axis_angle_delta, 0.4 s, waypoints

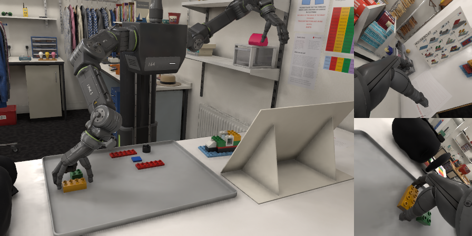R 533 -564 25, -1 0 -100, -17 -99 0, 74, tips 13 -4 104, 20 82 105, 5 82 105, -8 34 56, -18 32 50. L 499 298 424, 0 0 -100, -100 0 0, 81, tips 13 10 103, 18 -89 104, 3 -89 105, -11 -90 102, -24 -88 86. Base. Camera 1326 -808 471, -76 58 -29, 59 81 5

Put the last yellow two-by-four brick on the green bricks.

right position: 0.0 0.0 -0.1; gripper: 6.2; thumb: 0.0 0.6 0.0; index: 0.0 -0.7 0.0; middle: 0.0 -0.6 0.0; ring: 0.0 0.0 0.0; little: 0.0 0.0 0.0
left position: 0.0 0.0 0.0; rotation: -0.96 0.29 -0.02 0.1
base: 0.0 0.0 0.0
